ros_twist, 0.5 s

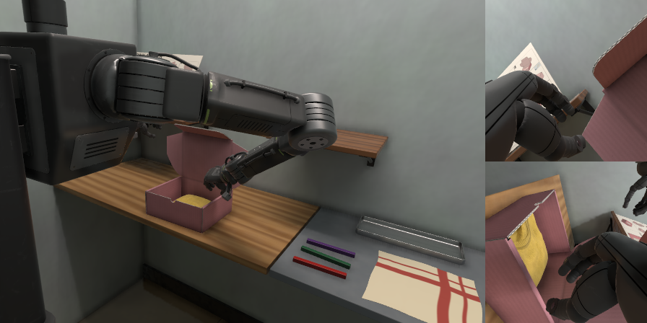R 499 -107 136, 59 17 -79, 0 98 21, 29, tips 12 19 104, 17 60 105, 3 60 105, -10 60 102, -23 62 91. L 549 184 284, 74 -7 -66, -66 8 -75, 26, tips 13 -20 104, 18 -59 105, 3 -58 105, -10 -59 102, -23 -61 92. Base. Camera -332 -563 528, 87 39 -29, 42 -90 7

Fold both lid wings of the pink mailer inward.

right_twist: {linear: {x: 0.021, y: -0.044, z: 0.072}, angular: {x: 0.31, y: 0.21, z: -0.58}}
right_gripper: {position: 0.029}
right_thumb: {thumb_x: 0.000, thumb_y: 0.000, thumb_z: 0.000}
right_index: {index_x: 0.000, index_y: 0.000, index_z: 0.000}
right_middle: {middle_x: 0.000, middle_y: 0.000, middle_z: 0.000}
right_ring: {ring_x: 0.000, ring_y: 0.000, ring_z: 0.000}
right_little: {little_x: 0.000, little_y: 0.000, little_z: 0.000}
left_twist: {linear: {x: 0.000, y: 0.000, z: 0.000}, angular: {x: 0.00, y: 0.00, z: 0.00}}
left_gripper: {position: 0.026}
left_thumb: {thumb_x: 0.000, thumb_y: 0.000, thumb_z: 0.000}
left_index: {index_x: 0.000, index_y: 0.000, index_z: 0.000}
left_middle: {middle_x: 0.000, middle_y: 0.000, middle_z: 0.000}
left_ring: {ring_x: 0.000, ring_y: 0.000, ring_z: 0.000}
left_little: {little_x: 0.000, little_y: 0.000, little_z: 0.000}
cmd_vel: {linear: {x: 0.000, y: 0.000}, angular: {z: 0.000}}
